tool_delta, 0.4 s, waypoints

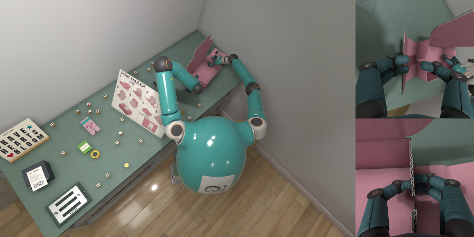R 422 1313 1105, -56 72 41, 59 -1 81, 0, tips 0 -10 129, 12 5 129, -12 5 130. L 248 1208 820, 0 75 66, 48 -58 66, 20, tips 0 19 130, 12 -18 130, -12 -18 130. Base. Camera 2133, 11 91 40, 99 -12 0

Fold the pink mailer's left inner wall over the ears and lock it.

R489500510500502501500t500515489i500487492m500486490 L503423517488509494499t500500500i500501500m500501500 B500500500
